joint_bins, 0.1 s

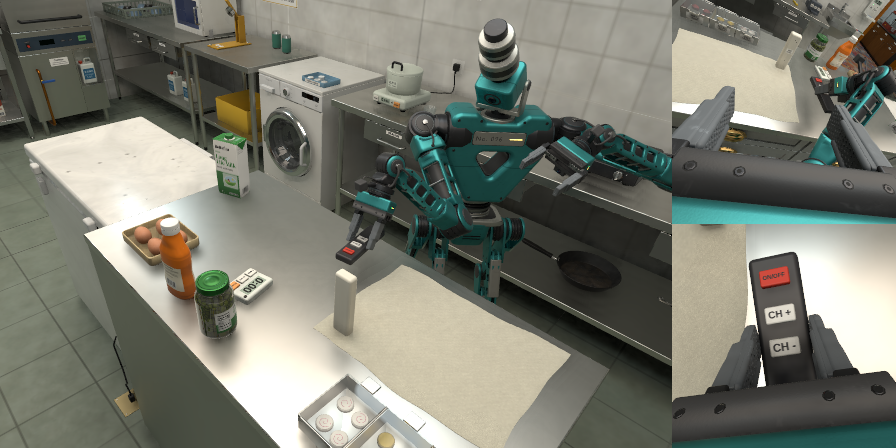R joints 47 -20 43 128 138 107 -34, 419 -415 90, 47 -33 -82, -56 -83 1, 49. L joints 79 50 -56 137 65 -48 -126, 393 11 281, 51 -81 -28, -77 -58 27, 94. Torso joints 183. Camera 1404 -499 789, -83 2 -55, 0 100 3

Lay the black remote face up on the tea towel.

130 129 128 124 135 131 120 107 128 128 128 128 128 128 128 255 128
